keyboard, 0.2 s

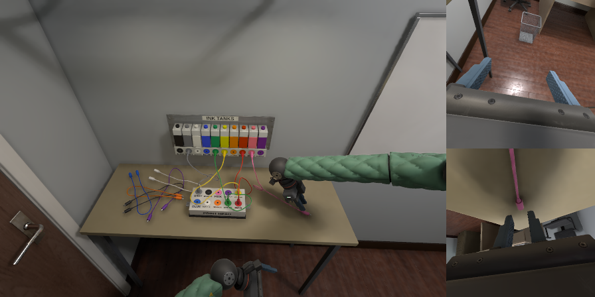R 336 767 527, 54 80 -26, 43 0 90, 26. L 181 860 249, 86 50 -4, -4 0 -100, 99. Base. Camera 1672, 0 65 76, 100 0 0

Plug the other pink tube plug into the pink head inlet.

R> d9 f13 s4 k1 e2 l1
